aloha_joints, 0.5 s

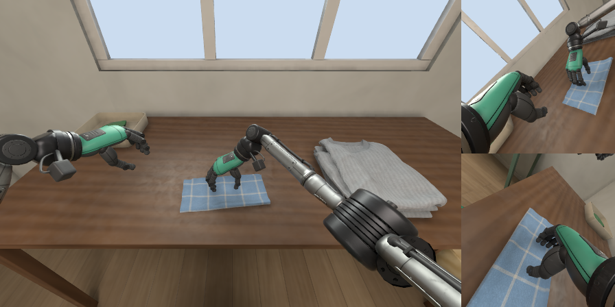R joints 65 3 -47 43 75 -77 -71, 579 19 827, 0 0 -100, -8 100 0, 60, tips 15 9 124, 21 84 125, 4 84 126, -12 85 122, -28 87 109. L joints 17 38 8 118 66 -67 -18, 522 244 1005, 35 -24 -91, -74 52 -42, 35, tips 15 -22 125, 21 -72 125, 4 -72 125, -12 -73 121, -28 -74 109. Torso joints 258. Base. Head 0 32. Camera 138 0 1323, 78 0 -62, 0 -100 0
[0.297, 0.670, 0.131, 2.058, 1.147, -1.175, -0.315, 0.37, 0.015, -0.022, 0.125, 0.021, -0.072, 0.125, 0.004, -0.072, 0.125, -0.012, -0.073, 0.121, -0.028, -0.074, 0.109, 1.134, 0.058, -0.813, 0.755, 1.305, -1.351, -1.246, 0.62, 0.015, 0.009, 0.124, 0.021, 0.084, 0.125, 0.004, 0.084, 0.126, -0.012, 0.085, 0.122, -0.028, 0.087, 0.109, 0.258, 0.000, 0.000, 0.000, -0.002, 0.559]

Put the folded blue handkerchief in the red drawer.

[0.298, 0.670, 0.131, 2.058, 1.148, -1.175, -0.316, 0.37, 0.015, -0.021, 0.125, 0.021, -0.073, 0.126, 0.004, -0.072, 0.126, -0.012, -0.073, 0.121, -0.028, -0.074, 0.109, 1.132, 0.050, -0.813, 0.733, 1.303, -1.339, -1.263, 0.63, 0.015, 0.009, 0.124, 0.021, 0.084, 0.125, 0.004, 0.084, 0.126, -0.012, 0.085, 0.122, -0.028, 0.087, 0.109, 0.258, 0.000, 0.000, 0.000, -0.002, 0.559]
